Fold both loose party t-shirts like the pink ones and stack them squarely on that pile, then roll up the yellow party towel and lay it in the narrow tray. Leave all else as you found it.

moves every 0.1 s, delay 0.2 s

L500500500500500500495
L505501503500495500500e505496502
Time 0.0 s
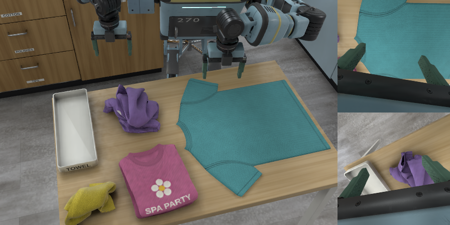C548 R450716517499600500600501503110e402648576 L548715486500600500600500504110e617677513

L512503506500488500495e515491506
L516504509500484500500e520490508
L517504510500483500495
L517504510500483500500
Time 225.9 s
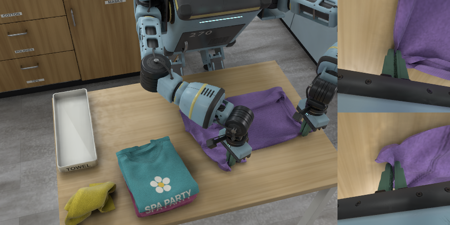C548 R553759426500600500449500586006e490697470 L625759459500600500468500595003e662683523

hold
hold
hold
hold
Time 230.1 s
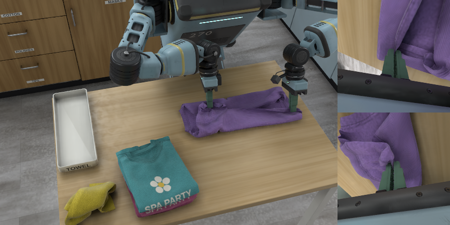C548 R540753485509593464495537593004e467691472 L619756483510591459485542590003e676678542

hold
R501493495 L501497496
R502486491e499487502 L502493493
R502486490 L502493492
R502490490 L502495492499500500500
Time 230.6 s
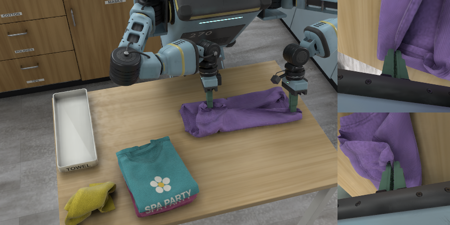C548 R540751484509593464495537593004e466688472 L620755482510591459485542590003e676677542

R502498491 L501500494
R502504492 L501502495
R501510494 L501505496
R501512496 L501506496
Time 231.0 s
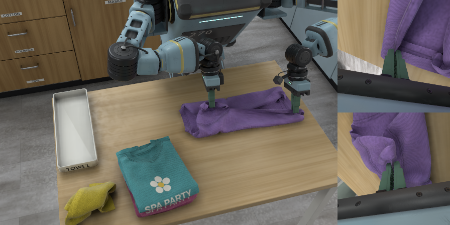C548 R541748480509593464495537593004e465686472 L621753480510591459485542589003e676677542

R501508498 L500504498
hold
hold
hold
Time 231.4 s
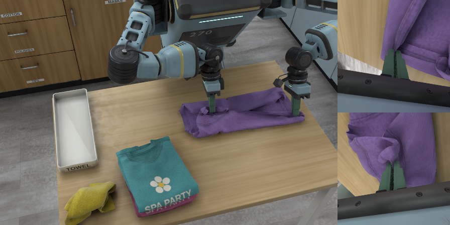C548 R542752478509593464495537593004e465689472 L621755478510591459485542589003e675678541

R499500501504500501510 L500500501504500501510
R499501503507500502514 L500500503508500502515
R499501504509500503500 L499499504510500502500
R499500505509500503508 L499499504510500502508
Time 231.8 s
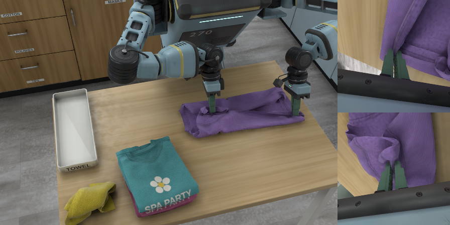C548 R542752479508594467494533594018e465689472 L621755479509592463485538591017e675677541

R498500506509501502500 L498500505510500502500
R498500507509500502500 L498500506510500502500e496494496
R498500509508500502500e500499500 L498500509509500502500
R497499512507500502500 L498499513509500502500
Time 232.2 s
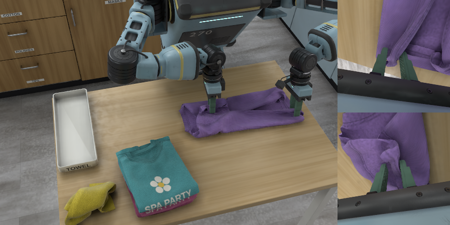C548 R541752481505598479494522597026e465689472 L620755480506597475484526595026e674676539

R497499515507500501500 L497499515509500502500
R495501517508500502503 L496500517509500502503
R496500515508500502500 L496499515509500502500
R498499512507500502503 L497498512508500502505
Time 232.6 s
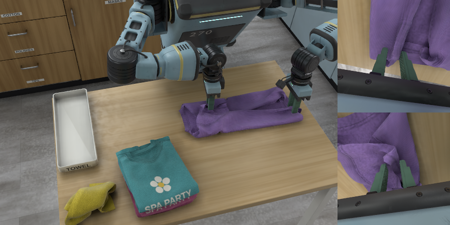C548 R540752487502600492494508599027e464690472 L619755486503599490483510598026e673675539

R500494507504500501500 L498493506505500502500
R502487503502500500504 L498487502502500501504
R504483501 L498482500
R505482500500501500500 L498482499500499500500
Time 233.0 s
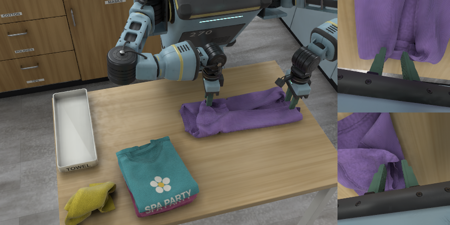C548 R539751491500600500494500600032e464690472 L618753491500600500483500599032e673674539

R508486500499507500500 L498486497500493500500
R510491500499514499503e510490499 L498489495500486500503
R513494499499518499500 L498492493501482499500
R516495499499518499500 L497493490501482500500e493491494
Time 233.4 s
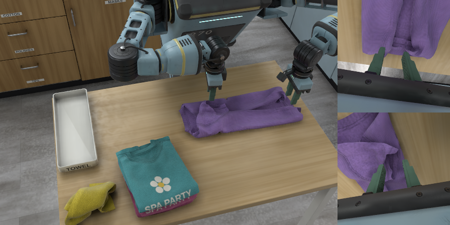C548 R541744491500600500498500600036e467686472 L617746490500600500479500598036e673672540

R520495499499518499500 L497493486500482500500e491491492
R522495499498518499503 L498493483500482500503e492496491
R523495500498518499500 L497493481500482500500e490496489
R525496499499517498500 L496494480500482500500e489496488
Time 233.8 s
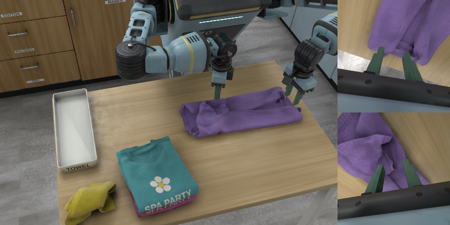C548 R548741491502600498525502597039e473684471 L616743486500600500453500588039e670669537

R526497499499517498500 L497495478499483500500
R527497499499518498503 L497496477499483500503
R528497498499518499500 L497496477500482500500
R528497498499518499500 L497496476500482500500
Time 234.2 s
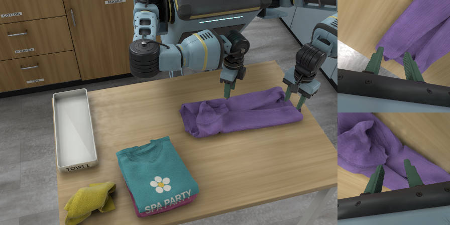C548 R559739491503600495549503587042e484682471 L614740477500600500431500573042e666667532

R527498499498517498500 L497497476500483500500
R526499499498517498503 L497498477500483500503
R525499498499518499500 L497499478500482500500
R523499498499517499500 L497499480500483500500
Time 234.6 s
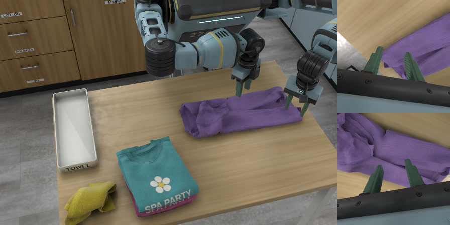C548 R572738490503600492573503568048e499681472 L613738465500600500413500549048e658667524

R514500499499510499500 L499499488499490499500
L500499496
L500500499500500500500
hold
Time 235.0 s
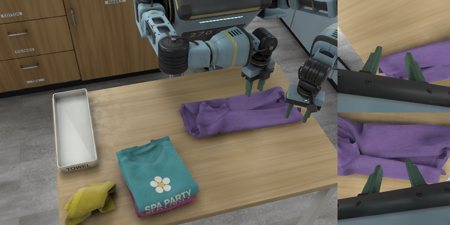C548 R580738489502599490585503552048e505680474 L612738459500600500405500531048e655668521

L500500500
hold
B496505500
B489513499
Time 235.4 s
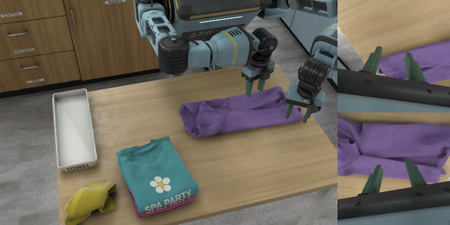C548 R580738489502599490585503552048e505681474 L612738458500600500405500531048e654668521

B483521498
B478526498
B476529498
B476529498
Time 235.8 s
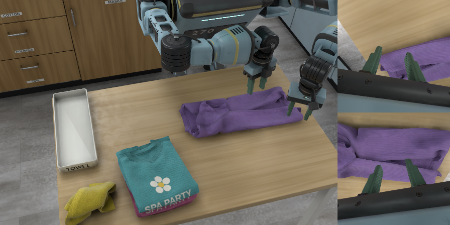C548 R584738496502599490585503552048e510681482 L617738465500600500405500532048e660668529

B480525498
B485518499
B492510499
hold
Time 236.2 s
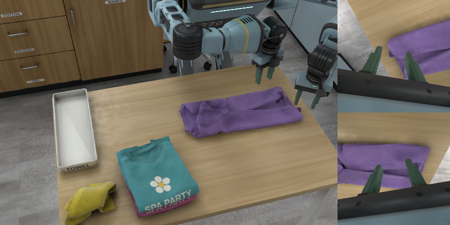C548 R593738508502599490585503552048e518681494 L625738477500600500405500532048e668668540

hold
hold
hold
hold
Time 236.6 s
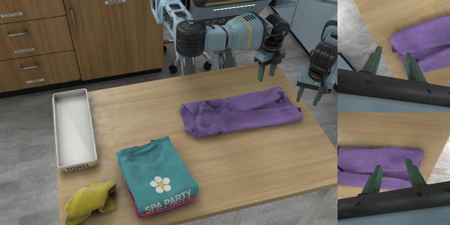C548 R594738509502599490586503552048e519680494 L626738478500600500405500532048e669668540

hold
hold
R506503501500503499500 L500503500500494500500
R512506502499507499500 L499506500500487500500
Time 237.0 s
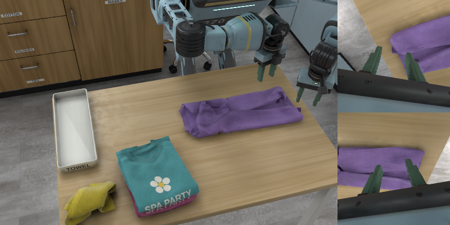C548 R594738509502599490586503552048e519681494 L626738478500600500405500532048e669668540

R516508503499508499500 L499508500500485500500
R518508504499508499503 L499508500500485500503
R520509504499508498500 L499509500500485500500
R520509504498508498500 L499510500500485500500
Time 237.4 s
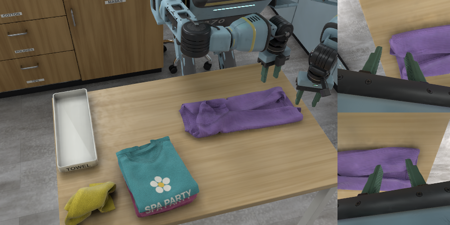C548 R599741510503599489590502543049e523682495 L626740478500600500401500515048e669668540

R520509504498507499500 L499510500500485500500
R519508504499507499500 L499509500500485500500
R517508503499508498500 L499508500500485500500
R513507502499508498500 L499506499500486500500
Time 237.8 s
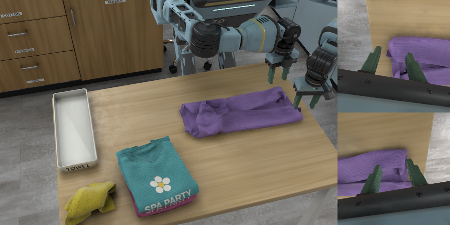C548 R608744512503599486595502533051e531684498 L625745478500600500400500492051e668670539

R508504501 L500503499500491500500
hold
hold
hold
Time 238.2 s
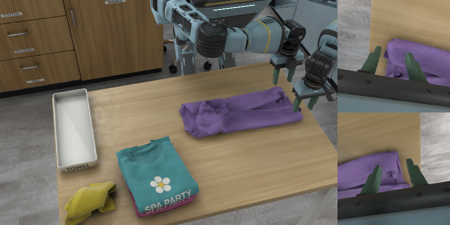C548 R613747513504599485597500524051e537686501 L625747478500600500403500476051e668670538

R499505499500500502500e504499502 L500505499499500502500
R499511497500501504500e505500503 L501511498499500504500
R499514497500501505500 L501514498499500504500
R499514497500500504500 L500514498499500504500
R499513498 L499513499
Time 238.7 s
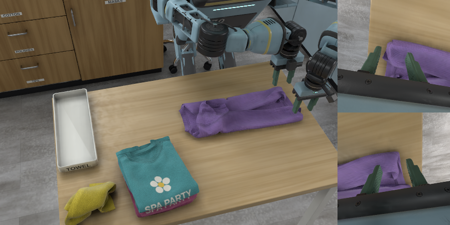C548 R613749512501599485597503524051e538686502 L625749477497600499403497476051e669672539

R500513499500500501500 L500513500
R500512500 L500513500e499503499
R500511501 L500512500e499503499
R500508500 L500509500e499502499
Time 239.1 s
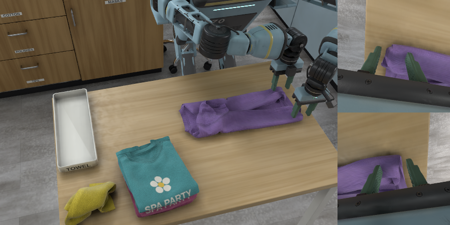C548 R612755511497599485597507524051e540689502 L625755477494600498403493476051e670676538

R500506500500500500495 L500506500500501500495
R500504500 L500504500
R500503500500500500493 L500504500500500501493
R499503500 L499504500
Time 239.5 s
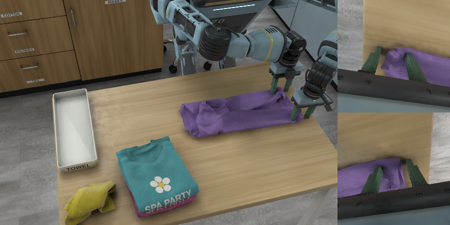C548 R612758511496599485597507524046e540691503 L625758477493600498403493476046e669677538

R499503500500500500490 L500504500501500500490
R499503499500500501490 L499504500501500500490
R499503499500500500495 L499504500500500500495
R498503499500500500500 L499504500
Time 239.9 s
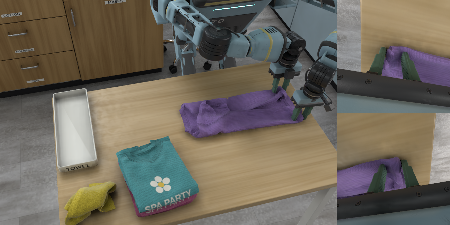C548 R612758511495599484597508523030e540691503 L624758477492600498403491476029e669677538

R497504499500500500492 L499504500500500499493
R496504499 L497504500501500500500
R496504499500500500492 L498505500501500500493
R496504498500500501500 L497505500
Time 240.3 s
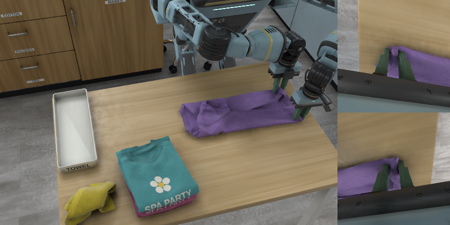C548 R611758511495599484597509524019e540691502 L623758476491600497403491476018e669677537

R496504499501500501493 L497505500500500500495
R496504499501500501495 L496505500
R496504499 L497506500
R496504498500500501500 L496505499
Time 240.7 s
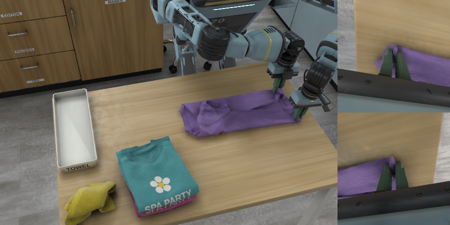C548 R609758511494599484597510524008e539691502 L622758476490599497403490476007e669677537

R496504498 L496505499
hold
L499505500500500501500
R498504499
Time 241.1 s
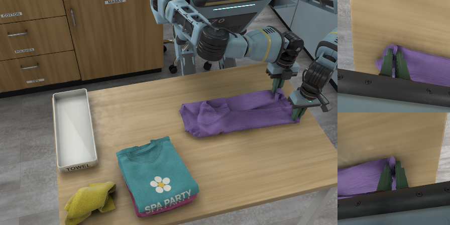C548 R608758510494598484597510524009e538691501 L621758476490600497403490476007e668678536

hold
L500505500501500500500
hold
hold
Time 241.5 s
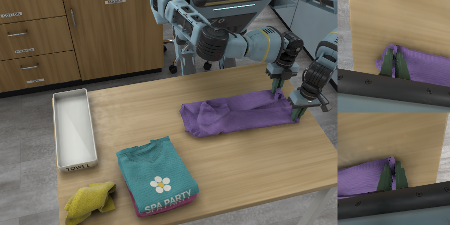C548 R608758510494598484597510524009e538691501 L621758476490599497403489476007e668678537

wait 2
R498498499 L499499500
R497491499 L498491500500500501500
R497485500 L497485499499500502500
R496480500 L497480499499500502495
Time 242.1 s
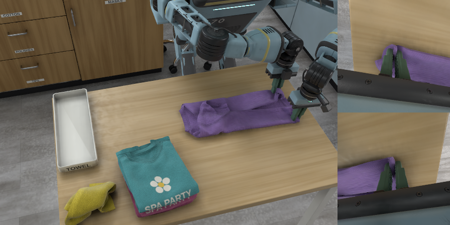C548 R608758510493598484597510524008e538690501 L621758476490599498403489476006e668678537

R496479500 L496479500
R495480499e496485499 L494480499500500501500
R494481499500500499500 L493480498500500500500
R492482499500500498500 L492481498501500497500
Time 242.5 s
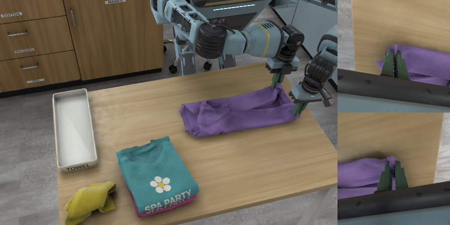C548 R606749510493599484597510524008e535684500 L619749475487599497404487476004e668673538

R489482498500500498500 L488482498501500496500
R486482497500500498500 L485481496501500497500
R484481497501500497500 L483481496501500497500
R483482496501500497500 L481481496501500496500
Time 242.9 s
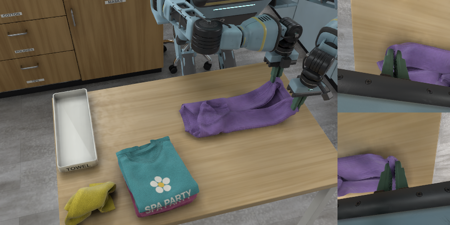C548 R603742509496599484597508524008e531681499 L615742475490599498403490476004e665670537

R482483496500500497500 L481483496501500496500
R482485496500500498500 L481485496501500496500
R484486496501500498500 L482486496500500496500
R486489496501500498500 L483488496500500497500
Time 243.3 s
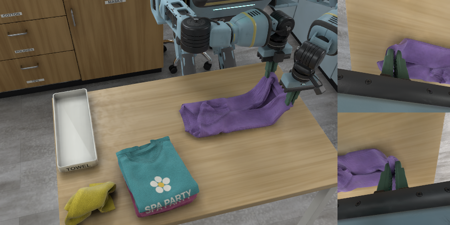C548 R595733508501599484597503524008e519677495 L606733473496600500403496476004e654665532

R491494498 L490493498
L497498499
R500500501500500500500
hold
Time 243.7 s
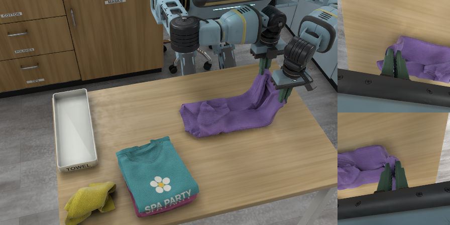C548 R589729506503599485597500524008e514676494 L601728471500600500403500476004e649663531

hold
hold
hold
B500498500
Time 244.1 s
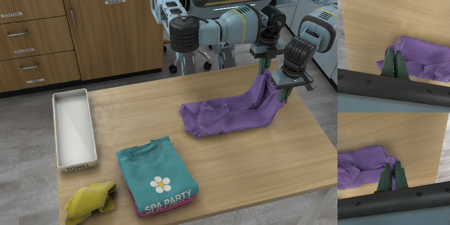C548 R590729507503599485597500524008e514676494 L601729471499600500403499476004e649663531

L500500500500500499500 B500495500
B500489500
L499500500 B500483501
B500478501
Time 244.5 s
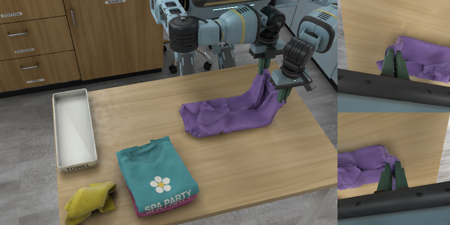C548 R588729506503599485597500524008e513676494 L599729471500600500403500476004e648663530

B500474501
B500471500
B501468500
B501465501
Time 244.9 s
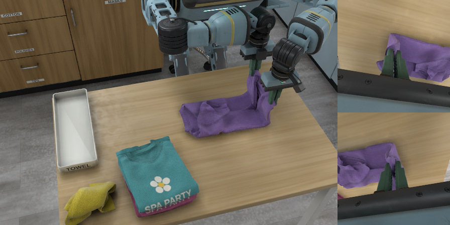C548 R579729504503599485597500524008e504676492 L590729469500600500403500476004e640663529

B500464501
B500464501
B500465501
B500467501
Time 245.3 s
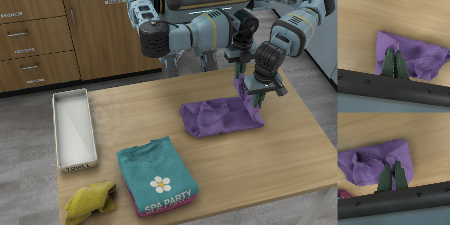C548 R562729500503599485597500524008e486676487 L573729465500600500403500475004e622663524

B500469501
R501500500 B500473501
B500477500
B500482500
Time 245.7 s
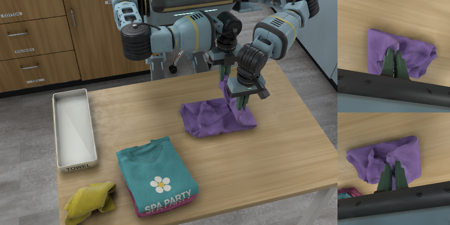C548 R550729497504599485597500525008e476676484 L562729462500600500403500475004e611663522

B500487500
B500492501
hold
hold
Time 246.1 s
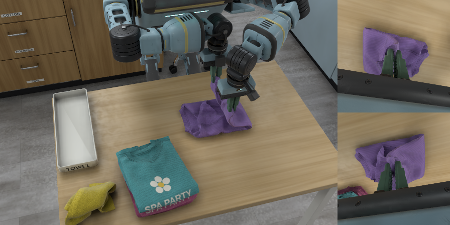C548 R543729495504599485597500525008e468676482 L555729460500600500403500475004e603663520

hold
hold
hold
hold
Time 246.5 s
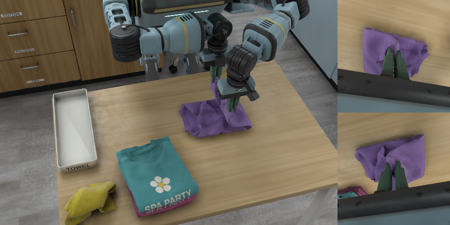C548 R544729495503599485597500525008e468676482 L555729460500600500403500475004e603663520

hold
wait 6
Le502505499
Le506513498
Le507517497
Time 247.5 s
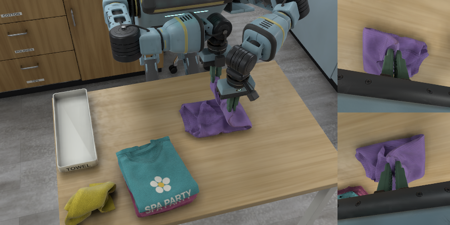C548 R544729495503599485597500525008e468676482 L555729460500600500403500475004e603663520

Le506518497
L500500500e505518497
R495503499500500498500 L494503499500500498500e495513494
R488507498501500495500 L486507497500501495500
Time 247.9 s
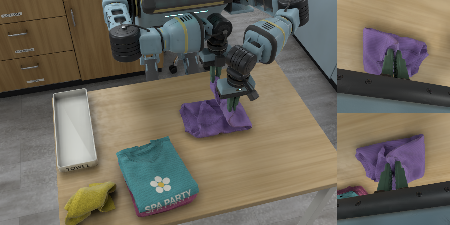C548 R544729495503599485597500525008e468676482 L555729460500600500403500475004e605669519

R481511496501500493500 L480512496500501493500
R479512495501500493500 L478513496499500492500
R481514497501500493500 L479514496499500492500
R483514498501500493500 L481514496499501492500
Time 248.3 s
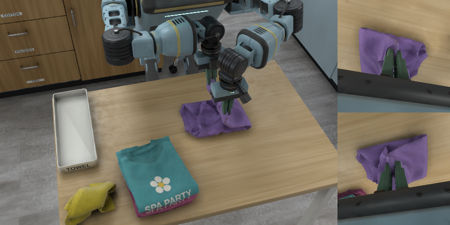C548 R539732494510598486597494525008e460679480 L550732459506600500403506476004e599673515

R485515498501500493500 L484515497499501493500
R488516497501499493500 L487516498499500494500
R490518498501499494500 L489517498500500494500
R491518499501499494500 L490518498500500493500
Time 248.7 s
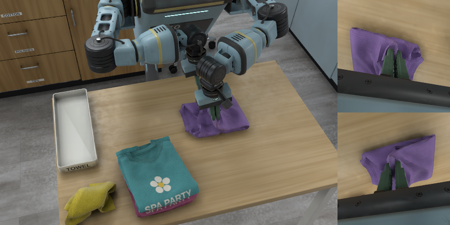C548 R531738493520597487595484525008e446685479 L542738458518598499404517476004e587675512

R491518499501500494500e478513503 L491518499500500493500
R492518499501500494500 L492518499500500493500
R495517499501499494500 L494517499499500493500
R497515499501499494500 L496515499499500494500
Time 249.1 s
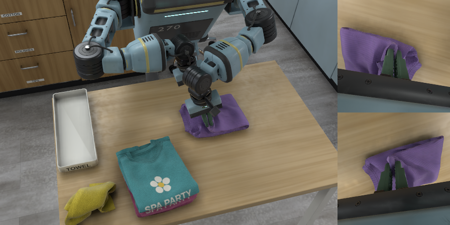C548 R527746492529595489593474525008e436692480 L537745457527596499407526476004e577680510

R498510500501500495500 L498509500500500496500
L499503500
hold
hold
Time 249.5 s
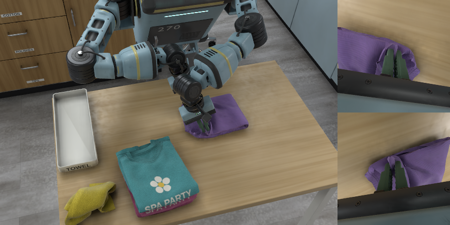C548 R525753492538592490590466526008e429698482 L535752457535594498409534476004e570684510

R500500500
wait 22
R499500500499500504500 L499500500499500503510
R497500499498501508511 L498500499499500507515
R497500499498501509500 L497500499499501509500
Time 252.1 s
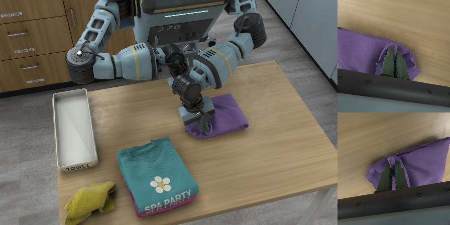C548 R525753492538592490590466526008e429698482 L535752456535594498409534476004e570684510

R496500499498501509515 L496500499499501510509
R494499499498501509500 L494499499499500510500
R494499498497501509500 L494499498499500509500
R491500497498501508500 L491500498499500508500
